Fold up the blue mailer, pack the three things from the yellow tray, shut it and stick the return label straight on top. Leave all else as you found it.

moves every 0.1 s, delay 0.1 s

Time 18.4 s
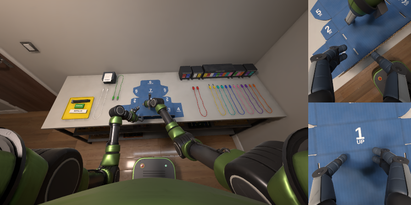C558 R493719383505587549600493502061t500460646i512538646m488537647e543650280 L470702346523582553579517440057t500536645i512462647m488462647e447657242 E500558

R535492486 L489491477490484491500
R530499487t500503499m500502499 L483495480490485492500
R517509491t500504499m500502498 L476498484489485493500
R506516497 L472502488488485493500t500501501
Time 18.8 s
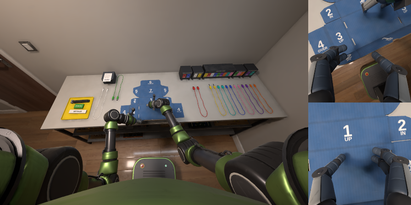C558 R503717377504588547600494502063t500457646i512538646m488536648e548653271 L467698337523585547590500456058t500538645i512462647m488462647e449656232 E500558

R501518500m500502499 L469503491488485493500
R500517500t500501500 L468504492488485493500
L468505493487485493500
Rm500500502 L470506495487485494500
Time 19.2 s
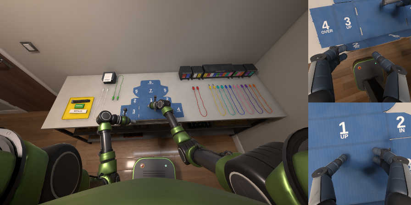C558 R504719379504587548600494502060t500462645i512538646m488539645e548653273 L455699334523590537596485477059t500539646i512462647m488462647e451656236 E500558

L473510496487486495500
L480519500488489496500
Rm500499503 L487530505489492497500
Rt500498501 L496543510489496498500
